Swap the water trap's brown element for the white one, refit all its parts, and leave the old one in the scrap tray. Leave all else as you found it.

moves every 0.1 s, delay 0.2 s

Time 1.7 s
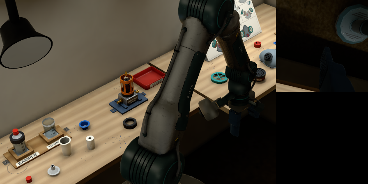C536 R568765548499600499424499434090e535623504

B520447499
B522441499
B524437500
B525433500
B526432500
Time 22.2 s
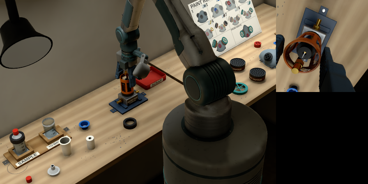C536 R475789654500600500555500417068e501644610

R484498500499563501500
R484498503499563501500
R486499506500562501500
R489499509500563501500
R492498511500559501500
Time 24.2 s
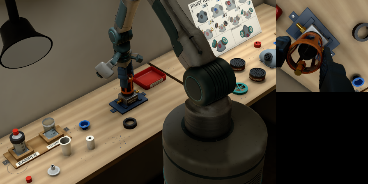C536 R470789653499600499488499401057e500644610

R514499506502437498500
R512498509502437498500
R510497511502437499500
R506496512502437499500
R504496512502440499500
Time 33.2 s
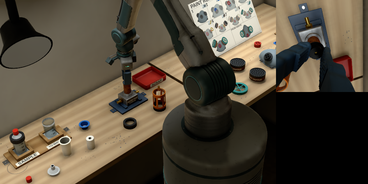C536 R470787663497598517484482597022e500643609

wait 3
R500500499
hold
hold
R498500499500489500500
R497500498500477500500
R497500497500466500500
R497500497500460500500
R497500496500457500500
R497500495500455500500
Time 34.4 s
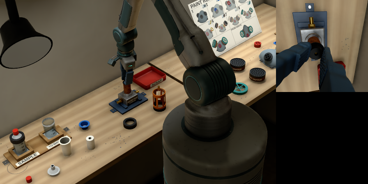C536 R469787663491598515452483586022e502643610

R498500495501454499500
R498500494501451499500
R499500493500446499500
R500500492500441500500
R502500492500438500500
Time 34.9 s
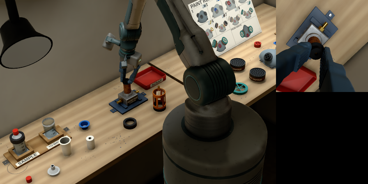C536 R467787661483598504405482524022e504644612

R503500492500437499500
R505500492500437499500
R506500493500437499500
R507500494500437499500
R508500496500437499500
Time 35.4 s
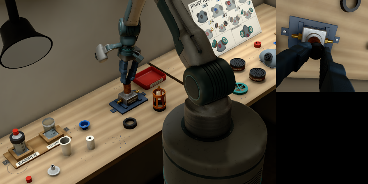C536 R468787658488598487434482427022e504648615

R508500497500437499500
R508500499500436499500
R508500501500436499500
R508500502500437499500
R507500503500437499500
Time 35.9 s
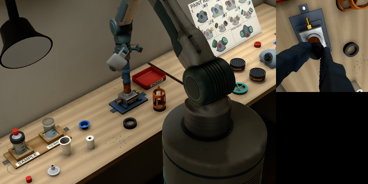C536 R472787657507598484536482408022e499650614

R505500505500437499500
R504500505500437499500
R503500505500441499500
R501500504500453499500
R501500503500468500512
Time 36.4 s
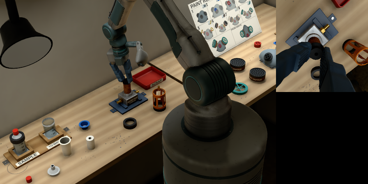C536 R474787660517598498598483490022e496648611

R502500501500484500500
R502500500
hold
hold
hold
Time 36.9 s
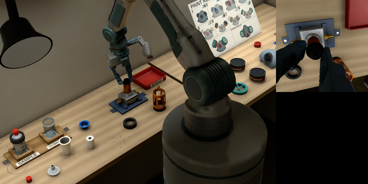C536 R474787661517599505594483528034e496647610

R501499498501509500500
R502499495500532500500
R503499492500552500500
R501499491500561500500
R498499491500563501500
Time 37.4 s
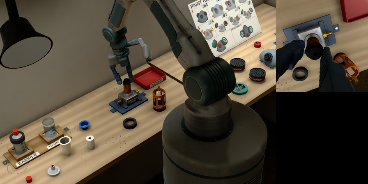C536 R475787660518598499598482490034e496648611

R495498492500563501500
R494499493499563501500
R493499494499562501500
R492499496500562501500
R492498498500562501500
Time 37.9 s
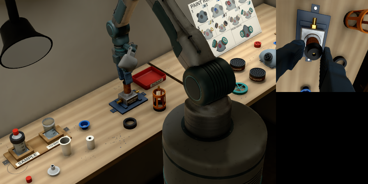C536 R472787656507598483535482408034e499650614

R492498500500563501500
R493499502500563501500
R493499504500562501500
R494498505500562501500
R496498506501562501500
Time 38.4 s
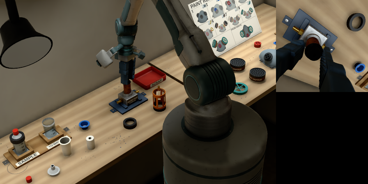C536 R468787657489598486433482428034e503648615

R498499506501562501500
R499498507501561501500
R500498507500557501500
R502498506500553500500
R503499505500549500500
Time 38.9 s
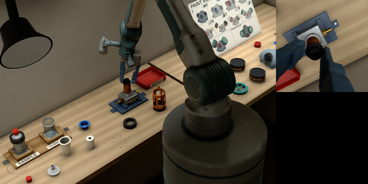C536 R467787661483598504405482525034e504644612

R503499503501546500500
R504499502501543500500
R505498500500539500500
R505498500500532500479
R503499499500520500500
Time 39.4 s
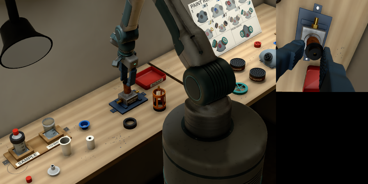C536 R469787663491598515450482585034e502643610

hold
R501499498
hold
hold
hold
hold
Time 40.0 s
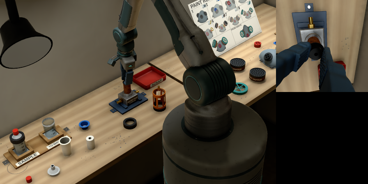C536 R470787663494598516466482592023e501643609

hold
R501499498
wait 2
R500499497500484500500
R498499496500467500500
R498499495500458499500
R498499495500456499500
R499499494500454499500
R499499494500451499500
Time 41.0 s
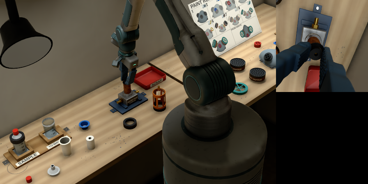C536 R468787662487598512430482569022e503643610

R500499493500446499500
R501499492500442499500
R503499492500439500500
R504499492500437500500
R505499493500437499500
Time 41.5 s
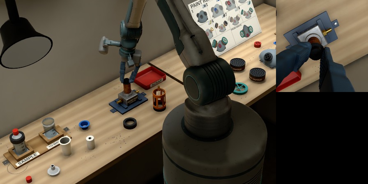C536 R467787660483598497403482486022e505645613

R506499493500437499500
R507499495500437499500
R508499496500437500500
R508499497500437500500
R508499499500437500500
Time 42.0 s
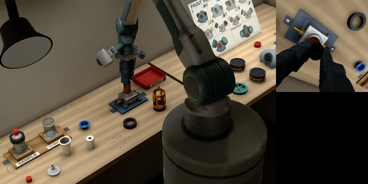C536 R470787657495598483469482407022e502649615

R508499500500438499500
R507499501501438499500
R506499502501438499500
R505499503500437499500
R504499504500437499500
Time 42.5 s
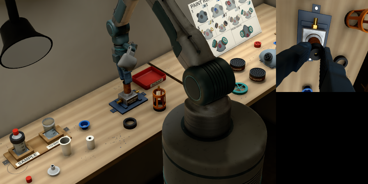C536 R473787658513598488570483431022e498650613

R503499504500441499500
R502499503500452499500
R502499501500466499512
R502499500500483500500
hold
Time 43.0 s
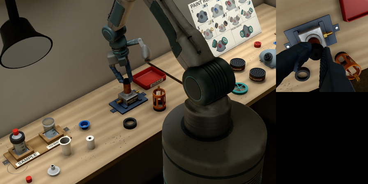C536 R474787661517598504597482519022e496647610

R503499498500500500500
hold
hold
R500499498500507500500
R502499495500529500500
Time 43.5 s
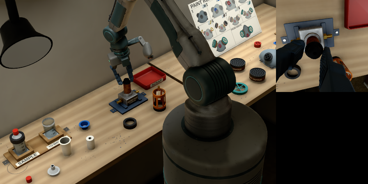C536 R474787661517598505594482528034e496647610

R502499493500551500500
R501499492500562501500
R498499491500563501500
R496499491500562501500
R494499492499562501500
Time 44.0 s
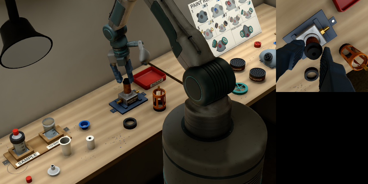C536 R475787659516598494590483460034e497649612

R493499495499563501500
R492499497500563501500
R492499498500562501500
R492498499500562501500
R493498501500562501500
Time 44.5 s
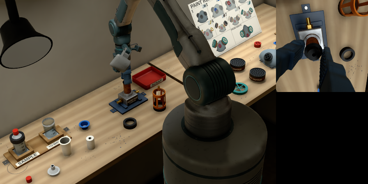C536 R471787656502598483505483402034e501649615

R493498503500562501500
R494498505500563501500
R495499507501563501500
R497499507501562501500
R499498507501561501500
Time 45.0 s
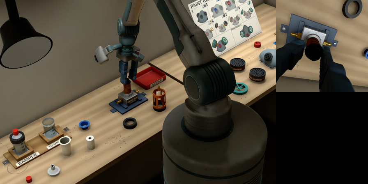C536 R467787658485598490414482452034e504646614

R501498506500557501500
R502499506500554501500
R503499505500549500500
R504499504500546500500
R504498502501543500500
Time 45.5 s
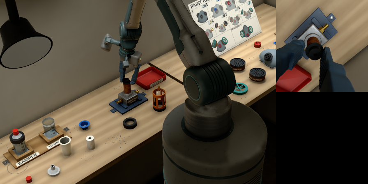C536 R467787662484598508414482548034e504643611

R505498500501539500500
R505498499500534500478
R504499499500521500500
R502499498500509500500
hold
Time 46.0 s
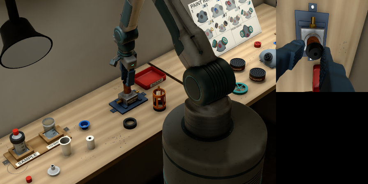C536 R469787663493598516463482591034e501642609

R501499497
hold
hold
hold
R499499497499483499500
R498499496499467499500
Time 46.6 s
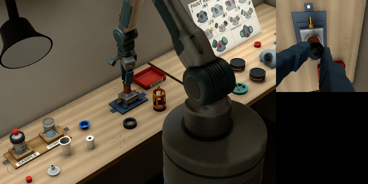C536 R470787663493598517466482592023e501642609

R497499495500458499500
R498499494500456500500
R498499493500454499500
R499499493500451499500
R500499492500446499500
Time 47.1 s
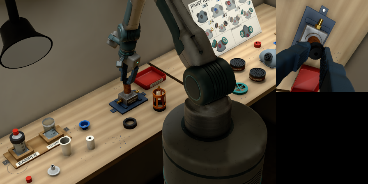C536 R468787662485598509416482551023e504643611

R501499491499442500500
R503499490499439499500
R504499491500437499500
R506499491500436499500
R507499492500437499500
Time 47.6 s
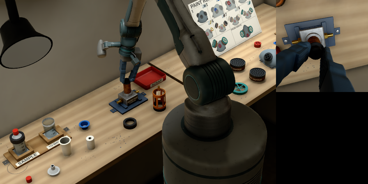C536 R467787659485598492412483455023e505646614

R508499494500437499500
R509499496500437499500
R508499497499437499500
R508499499500437499500
R508499500500437499500
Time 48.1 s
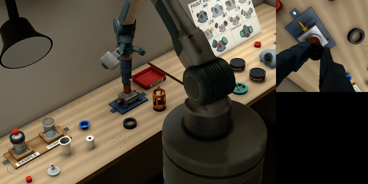C536 R471787657500598483501483402022e501649615

R507499501500437499500
R506499502500438499500
R505498503500438499500
R504497504500437499500
R503497504500440499500
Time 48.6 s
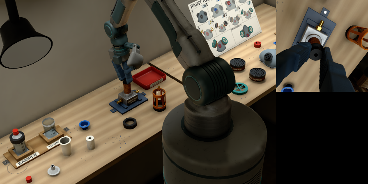C536 R474787659516598493589483457022e497649612

R502496503500452499500
R501496501500466500500
R502496499500483500500
R502496498500494500500
hold
